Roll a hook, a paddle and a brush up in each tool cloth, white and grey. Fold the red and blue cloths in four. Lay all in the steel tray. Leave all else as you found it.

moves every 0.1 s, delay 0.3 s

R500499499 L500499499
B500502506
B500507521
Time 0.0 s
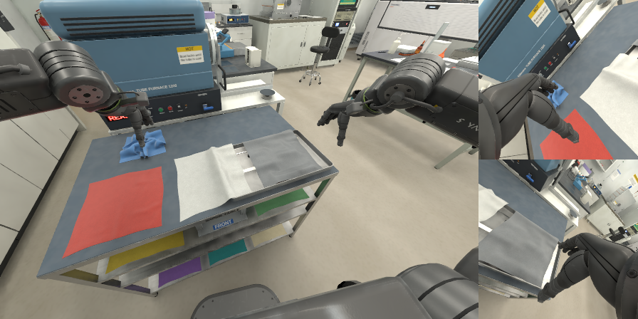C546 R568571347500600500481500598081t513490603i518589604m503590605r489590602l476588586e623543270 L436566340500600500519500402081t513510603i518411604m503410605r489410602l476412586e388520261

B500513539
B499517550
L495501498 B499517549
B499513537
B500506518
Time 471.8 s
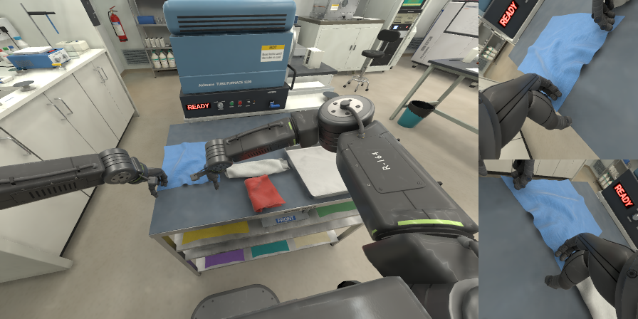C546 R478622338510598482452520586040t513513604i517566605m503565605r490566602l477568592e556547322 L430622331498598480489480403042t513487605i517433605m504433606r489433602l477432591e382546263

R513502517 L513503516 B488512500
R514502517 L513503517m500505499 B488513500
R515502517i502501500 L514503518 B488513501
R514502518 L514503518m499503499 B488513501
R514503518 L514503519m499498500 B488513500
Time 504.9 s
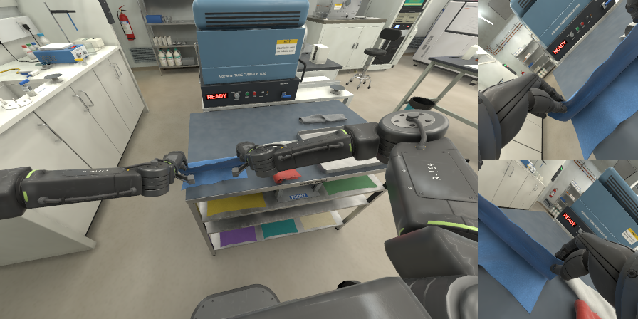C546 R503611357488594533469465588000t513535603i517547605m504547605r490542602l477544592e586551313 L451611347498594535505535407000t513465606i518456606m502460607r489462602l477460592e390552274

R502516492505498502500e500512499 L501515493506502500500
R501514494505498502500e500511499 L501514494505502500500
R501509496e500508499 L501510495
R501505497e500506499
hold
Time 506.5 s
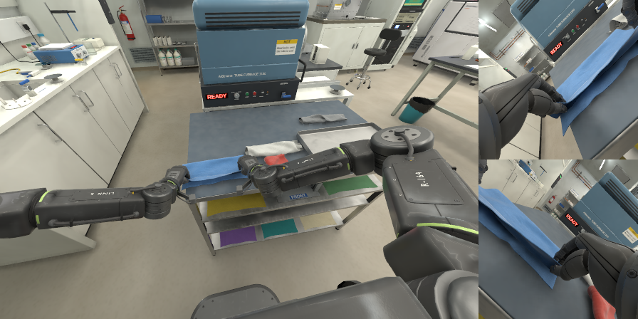C546 R504621352485592536467461586004t513532604i517548605m504549605r490548602l476549592e587559312 L451621341499592539502539408000t513465606i518454606m503457606r489458602l476457592e389560273

R501498495490503496500t500495500i500505500m500505500r500505500l500506500 L502499495489497499500t500506500i500493498m500495500r500493500l499493500
R501499493490503496500r500502500l501503500 L502498493490497499500i500495500l500494500
R502499491490504497500t500497500i500503500m500503500r500503500l501503500e494490504 L502499491490496499500t500509501i500491501m500491500r501492500l500492500
R501499490490504497500t500497500i500503500m500503500r500503500l500503500e494490504 L502499490490496499500t500504500i500497501m500496500r500496500
R502499490491504497500e493490503 L502499490490496499500t500507500i500495500m500493500r500493500l501493500e503494504
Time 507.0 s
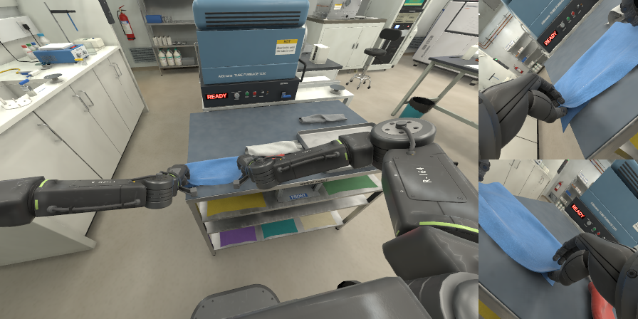C546 R504621351491597524468475591019t513523604i517555605m504556605r489556602l476558592e585555313 L452621340498597525505525403007t513470604i517451604m504451605r489451602l476450592e390555275

R502499489491504497500t500498500 L502499490490496499500t500503500i500498500m500498500r500497500l500497500e504493505
R502499488493504497500e496493502 L503499489492496500500t500504500i500496500m500496500r500496500l500496500e504494504
R503499487494503498500i500501500 L503499487494497500500e503495503
R503499486495503499500 L503499486496497500500t500502500
R503498485496503499500t500499500m500501500r500501500l500501500 L503499485496498500500r500499500l500499500
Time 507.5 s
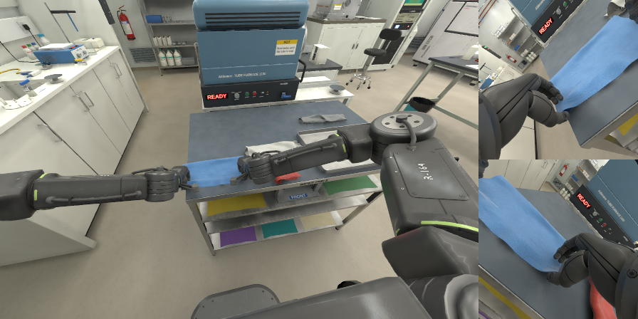C546 R505621347496599512472488595027t512520604i517560605m504560605r489560602l477562592e583552314 L452621336499599512511512401024t513479604i517442605m503442605r489441602l477440592e391553276

R503499484 L503499485497497500500t500501500
R503498485497502499500t500497500i500503500m500503500r500503500l500503500 L503498485497498499500t500503500i500497500m500497500r500497500l500497500
R503492486497501499500 L503492486497498499500t500503500
R502484488496501499500t500496500i500503500m500503500r500503500l500503500 L502484488496499499500t500503500m500497500r500497500l500497500
R502478489t500496500i500503500m500503500r500503500l500503500 L502478490t500504500i500497500m500497500r500497500l500497500
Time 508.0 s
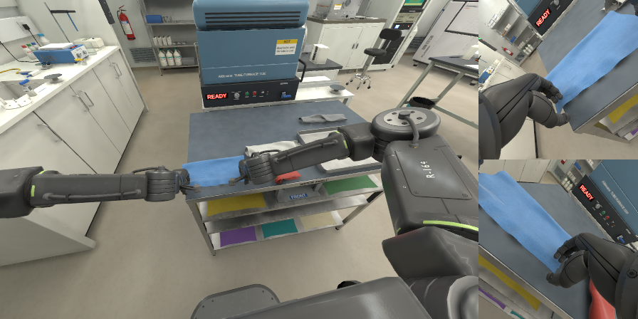C546 R505621343498600505476494597029t512519604i517560605m504560605r489561602l477562592e583550315 L453621332499600506514506401029t512481604i517440605m503440605r489439602l477438592e392551277

R502477490497500499500 L502476492497500500500l500497500
R502482492 L501482494
R501489495 L501489496498500500500
hold
hold
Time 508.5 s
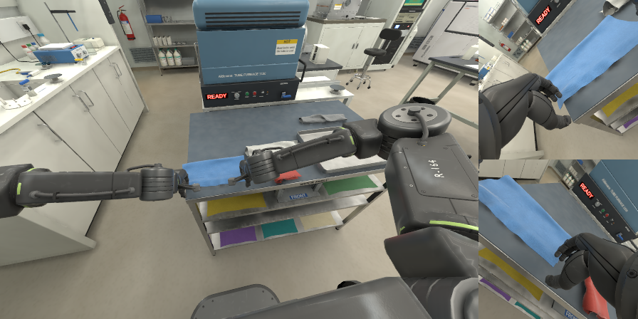C546 R507616338500600501477499597039t512514604i517565605m504565605r489565602l477567592e584547314 L454616327500600502516502401038t512486604i517435605m503435605r489435602l477433592e391549276

R500499499
hold
B501501500
B507506500
B518515500
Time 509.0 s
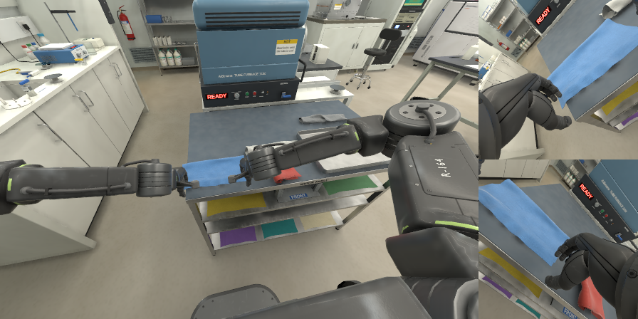C546 R507613337500600500477500597040t512513604i517565605m504565605r489566602l477567592e585546313 L455613326500600500516500401040t512487604i517435605m503435605r489434602l477432592e391547275

B531525500
B540533499
B543537499
B541535499
B535529500
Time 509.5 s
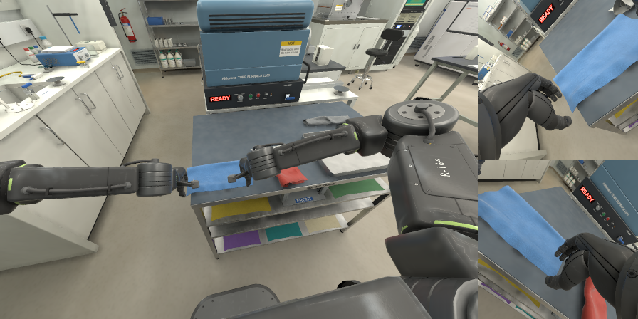C546 R506613337500600500477500597040t512513604i517565605m504565605r489566602l477567592e585546313 L454613327499600500516500401040t512487604i517435605m503435605r489434602l477432592e391547275

B524520500
B511509500
hold
hold
hold
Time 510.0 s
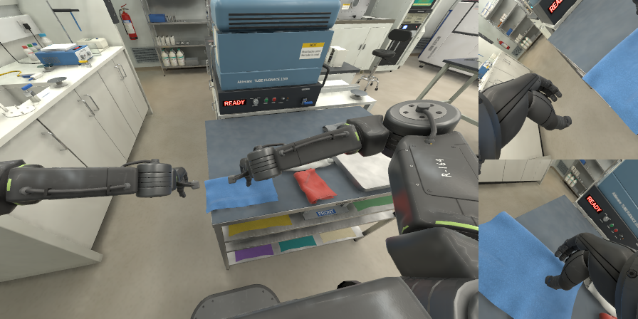C546 R507613336500600500477500597040t512513604i517565605m504565605r489566602l477567592e587546312 L455613326500600499516499401040t512487604i517435605m503435605r489434602l477432592e393547273

hold
hold
hold
hold
hold
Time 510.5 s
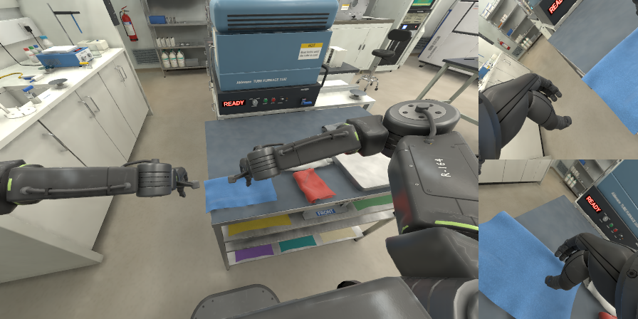C546 R507613337500600500477500597040t512513604i517565605m504565605r489566602l477567592e585546313 L455613326500600500516500401040t512487604i517435605m503435605r489434602l477432592e391547275

hold
hold
R494499497499493498500r500501500l500501500 L493498495500501500500
R488499495498486496500m500501500 L487496491
R483499493497480495500 L481495487500502500500
R480499493496477494500i500501500 L478494486500502500500
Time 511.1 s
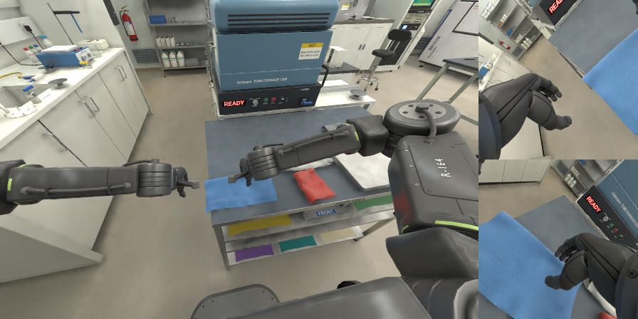C546 R507613336500600500477500597040t512513604i517565605m504565605r489566602l477567592e585546313 L455613326500600500516500401040t512487604i517435605m503435605r489434602l477432592e391547275

R480499493496476494500 L477494486500502500500
R480499493496476494500t500499500l500501500 L477494486500502500500
R480499493496477494500e481490506 L477494486500502500500
R480499492496477494500m500501500r500501500 L478494485500502500500
R480499492496476494500 L477494485500503500500
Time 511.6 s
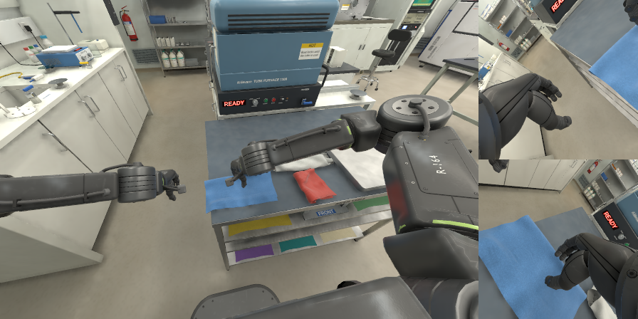C546 R501613334508600497453507588041t512513604i517566605m504566605r489566602l476568592e581544315 L447611322500600500514500401040t512487604i517435605m503435605r489434602l477432592e385547268

R480499492496476494500i500501500 L477494485
R480499492496476494500 L477494486500502500500
R480499492496476494500t501499500 L478494486500502500500
R480499492496476494500 L478494486500502500500
R480499492496476494500r500501500l500501500 L478494485500502500500
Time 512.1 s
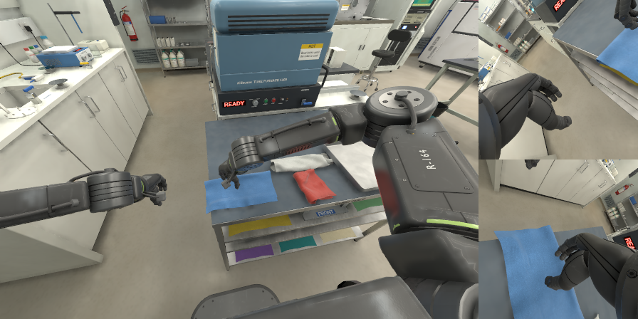C546 R494614332517598495431515571042t512512604i518566605m504567605r489567602l476569592e575541317 L439610317500600500511500401040t512487604i517435605m503435605r489434602l477432592e378547256

R480500492496477494500 L478494485500502500500
R480500492496476494500i500501500m500501500e474499504 L477494486500502500500
R480500492496476494500e473498503 L477494486500503500500
R480499492496476494500t500499500e473501503 L478494486
R481499492496476494500e473504503 L478493485500503500500
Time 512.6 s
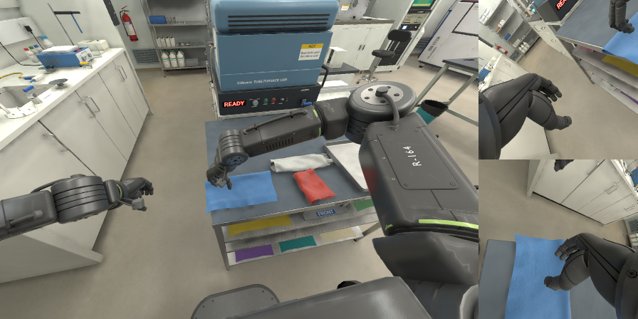C546 R486614329527596497413526543043t513511604i518567605m504567605r489568602l476570592e566540319 L430608312500600500508500400040t512487604i517435605m503435605r489434602l477432592e374549243

R481499492496477494500r500501500l501501500 L478493486
R481500491496477494500 L478494486500502500500
R481499491496476494500i500501500m500501500 L478494486500502501500
R481499491496476494500 L478494486500502501500
R482501492496477494500 L479494486500502500500
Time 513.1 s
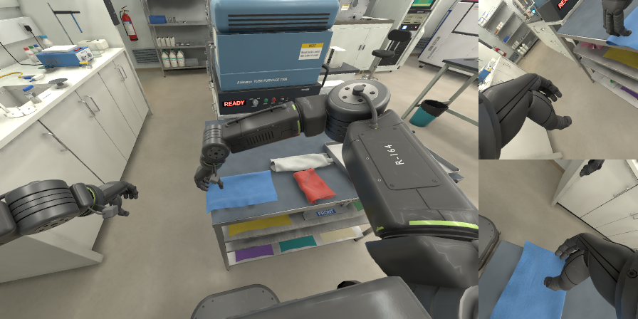C546 R478613327536593501407535512045t513511604i518568605m504568605r489569602l477571592e556540320 L421605307501600500505500400040t512487604i517435605m503435605r489434602l477432592e372551228

R486507494497483493500 L485495489
R492515496499490491500 L491497493500501500500
R496522498501496490500
R499525499502499490500e474508497 L500499499
R500526499502500490500
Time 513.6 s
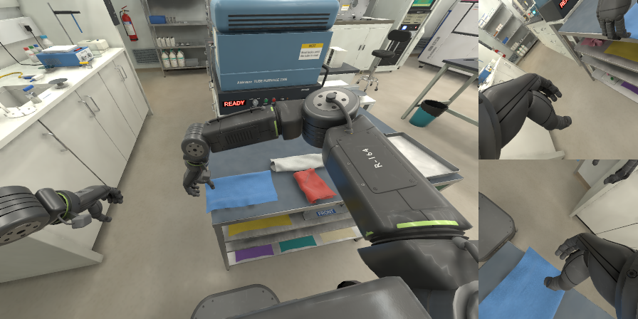C546 R472614324542590508411543484045t513511604i518569605m504569605r489569602l477571592e546543321 L413603302501600500502500400040t512487604i517435605m503435605r489434602l477432592e372554216

R501524499503500490500
R505518499
R510510500
R514504502
R516501503500500499500
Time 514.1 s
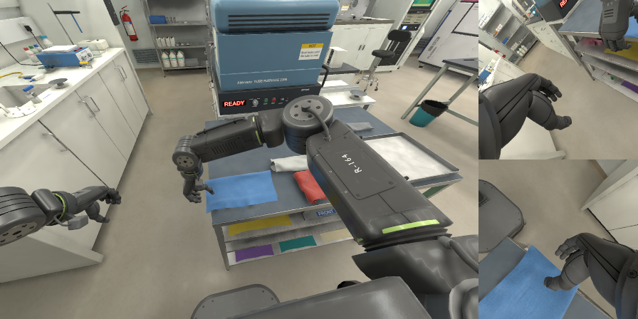C546 R471622324553584510417554483045t513511604i518569605m504569605r489569602l477571592e536547320 L413603302500600500502500400040t512487604i517435605m503435605r489434602l477432592e372554214

R516500503
R516499502t500502500i500498500m500498500r500498500l500499500
R511497501t500505500m500499500l500498500
R506496500t500502500i500498500m500498500l500500499
R501495499t500501500m500499500r500497500l500496500
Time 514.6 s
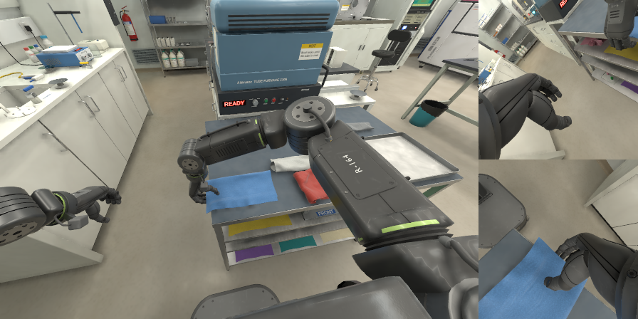C546 R476625325556582511420557484045t513511604i518569605m504569605r489569602l477571592e538548320 L413603302500600500502500400040t512487604i517435605m503435605r489434602l477432592e372554215

R499494499t500506500i500496500m500498500r500494500l500494500
R498494499t500504500i500495500m500496500r500496500l500496500
R498494499m500496500l500498500
R499495499t500502500i500499500m500499500r500497500l500497500
Rt500509499i500496500m500499500r500496500l500496500
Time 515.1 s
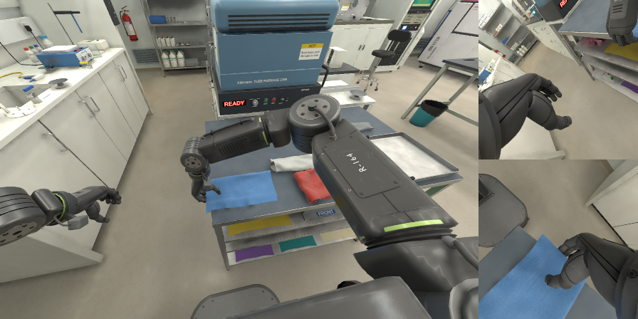C546 R478624325557582511420558484037t513516604i518565605m504566605r489563602l477565592e540547320 L413603302500600500502500400040t512487604i517435605m503435605r489434602l477432592e372554215

Rt501516497i500492499m500497500
Rt501515496i500491498m500495499r500497500l500497500
Rt499492501i500502500m500499500r500503500l500503500
hold
Rt499488503i500504501m500501501r500502500l500502500
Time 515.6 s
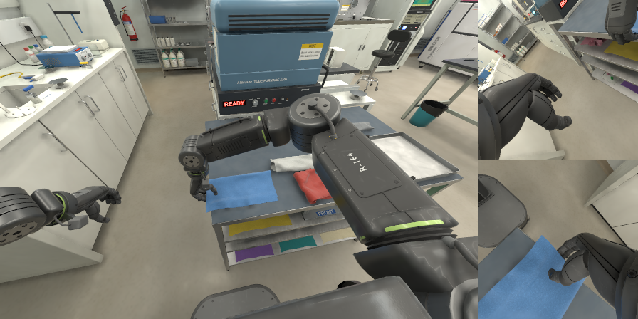C546 R477622325557582511420558484019t513528602i518559605m504562605r489559602l477561592e540546320 L413603302500600500502500400040t512487604i517435605m503435605r489434602l477432592e372554215

R501498499i500503501
R500496499t500500501i500499500m500499500r500499500l500498500
R499495499t500501500i500498500
R499494499t500502500i500497500m500498500r500498500l500498500
R500494499t501506499i500498500m500499500r500495500l500495500
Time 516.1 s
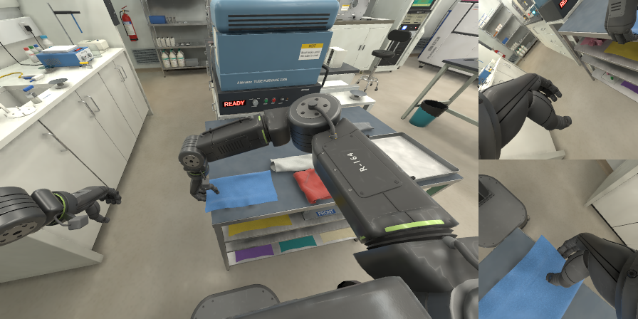C546 R477622325557582511420558484031t512518605i518562606m504561605r489561602l477563592e540546320 L413603302500600500502500400040t512487604i517435605m503435605r489434602l477432592e372554215

R500494499t500501500i500498500m500498500r500499500l500499500
R502496499r500500501
R504497500t500499500i500498500m500498500r500500501l500501500
R505498500i500499500r500499500
R506499501t500501500i500499500m500499500l500499500
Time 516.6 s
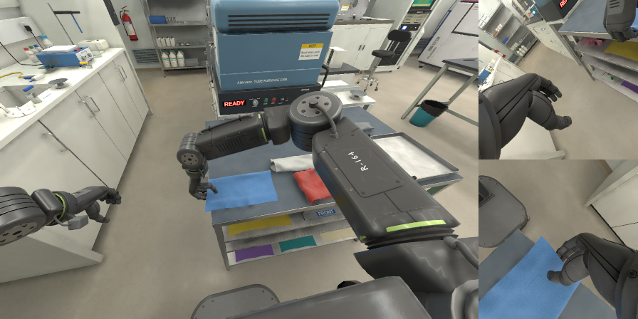C546 R476620325556582511420558484024t513522605i518558605m504559605r489558602l477559592e539545320 L413603302500600500502500400040t512487604i517435605m503435605r489434602l477432592e372554215

R506499500e503497500
R506500500t500503500i500497500m500498500r500497500l500498500e503497500
Rt500504499i500498500m500499500r500494500l500494500
R502501499t500508498i500496499m500498500l500494500
R500501499t500503500i500497500m500496500r500498500l500497500
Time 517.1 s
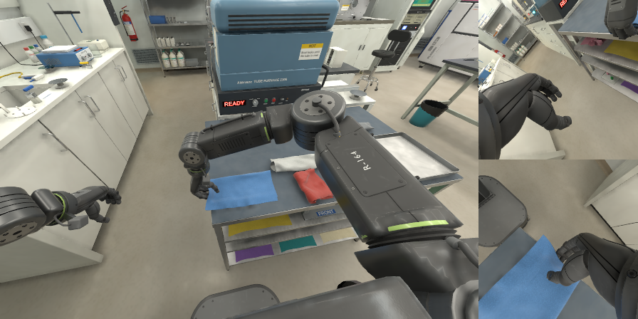C546 R478620325556582511420558484023t513522605i518557605m504557605r489557602l477559592e541545320 L413603302500600500502500400040t512487604i517435605m503435605r489434602l477432592e372554215

R498501499t500501500i500498500m500499500r500498500l500497500
R498501499t500498501m500499500l500499500
R498501499t500502501i500495500m500495500r500496500l500497500
R498502499m500495500r500497500
R498502499t500505500i500495500m500495500r500495500l500495500
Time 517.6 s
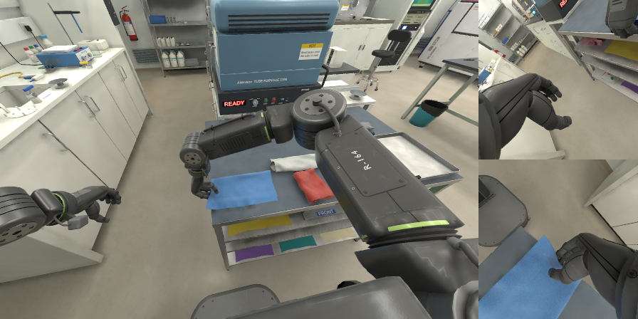C546 R478620325557582511420558484014t513527604i517553605m504554605r489551602l477553592e541544320 L413603302500600500502500400040t512487604i517435605m503435605r489434602l477432592e372554215

R498502498t500506500i500495500m500495500r500495500l500494500
R498501498t500506500i500495500m500495500r500494500l500494500
Rt500505500i500494500m500495500r500494500l500494500
R500500499t500506500i500494499m500495500r500494500l500494500
Rt500508499i500493498m500494499
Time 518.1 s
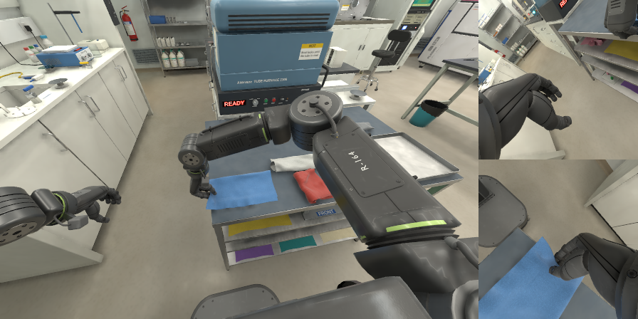C546 R477621325557582511420558484002t513532605i518546606m504547605r489545602l477546592e540545320 L413603302500600500502500400040t512487604i517435605m503435605r489434602l477432592e372554215

Rt500506499m500494499
Rt500510497m500497498
Rt501517495i499491497m500495497
Rt502521493i498489496m500494497
hold
hold
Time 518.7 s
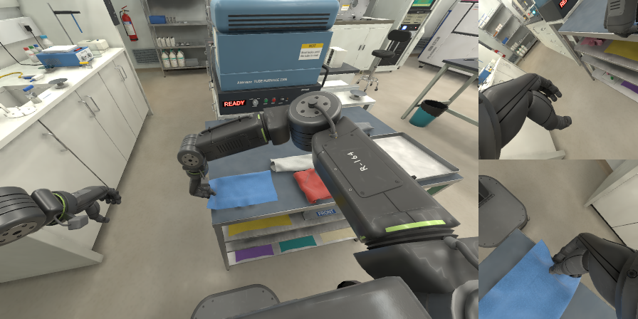C546 R477621325557582511420558484000t512532606i518544606m504543607r489538603l476540592e539545320 L413603302500600500502500400040t512487604i517435605m503435605r489434602l477432592e372554215

hold
hold
R502500500
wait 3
R503495499500500502500
R504490499500500504500
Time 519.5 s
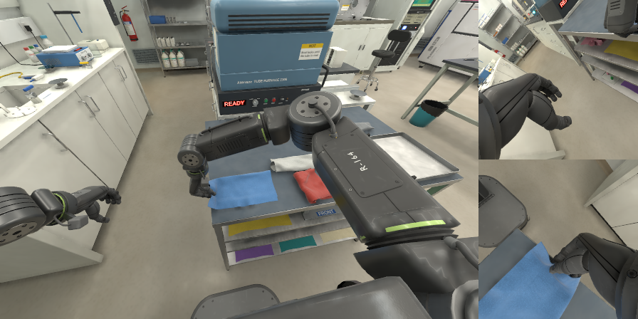C546 R477621325557582511420558484000t512533606i517544606m503543607r489538603l476540592e539545320 L413603302500600500502500400040t512487604i517435605m503435605r489434602l477432592e372554215

R505486500499500505500
R505485500499500505500
R505484500499500505500
R506484500499500506500
R509482500498500508500
